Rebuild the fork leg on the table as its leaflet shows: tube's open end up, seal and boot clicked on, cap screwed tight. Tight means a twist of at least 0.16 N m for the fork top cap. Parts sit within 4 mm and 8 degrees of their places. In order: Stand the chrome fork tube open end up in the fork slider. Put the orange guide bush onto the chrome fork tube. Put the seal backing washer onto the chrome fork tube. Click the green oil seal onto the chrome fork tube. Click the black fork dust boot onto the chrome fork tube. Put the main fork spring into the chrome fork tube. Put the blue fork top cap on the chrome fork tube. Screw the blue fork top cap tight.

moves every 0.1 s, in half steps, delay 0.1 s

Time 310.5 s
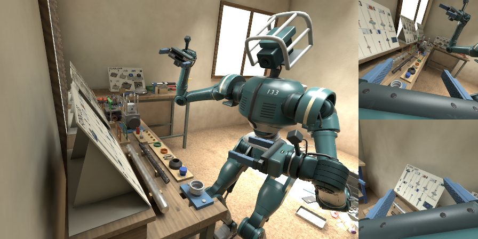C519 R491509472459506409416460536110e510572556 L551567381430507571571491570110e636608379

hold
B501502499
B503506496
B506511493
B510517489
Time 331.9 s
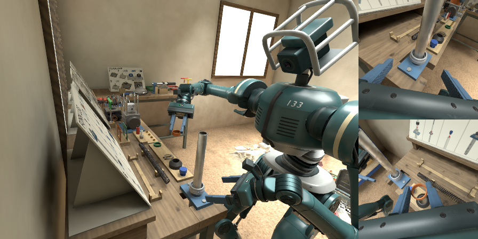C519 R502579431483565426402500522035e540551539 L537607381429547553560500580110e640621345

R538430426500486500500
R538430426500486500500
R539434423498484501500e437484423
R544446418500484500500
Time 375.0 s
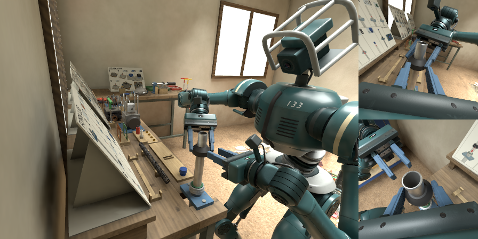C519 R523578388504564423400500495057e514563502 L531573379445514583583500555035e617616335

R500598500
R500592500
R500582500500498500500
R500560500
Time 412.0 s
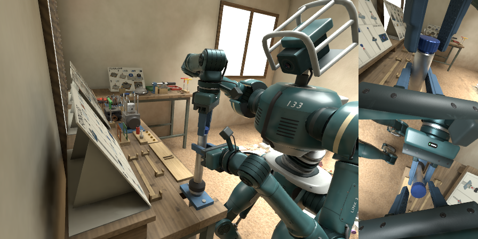C519 R524561390501600500467500406044e516515464 L521575396446514583584500555030e607616342

R500502500502384499500
R499500498502384499500
R502500499502384499500e494516495
R500500500500384500500
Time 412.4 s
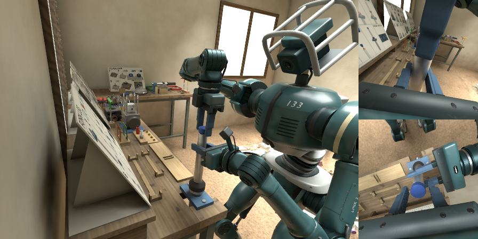C519 R524561390500600500547500412044e514521463 L520575396446514583584500555030e607616342

R500500500500392500500
R500500500502432499500
R502500499502472499500
hold
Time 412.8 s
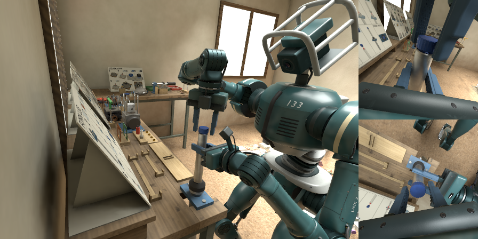C519 R524560390500600500593500464044e513524462 L520575396446514583584500555030e607616342

hold
R500500500500548500481
R500500500498594501500
R498500501498616501500e508476506
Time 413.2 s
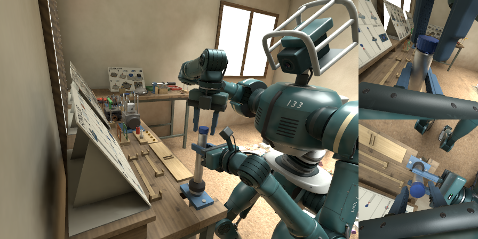C519 R524561390500600500590500456043e513524462 L521575396446514583584500555030e607616342

R498500501498616501500
R500500500498616501500
R500500500498616501500
R500500500500616500500e512472505
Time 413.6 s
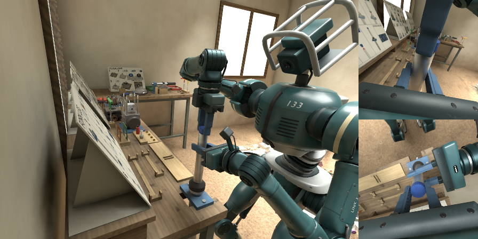C519 R524561390500600500537500407030e515519464 L521575396446514583584500555030e607617342

R502500499499616502500
R502500499499616502500
R500500500498616501500
R500500500498616501500
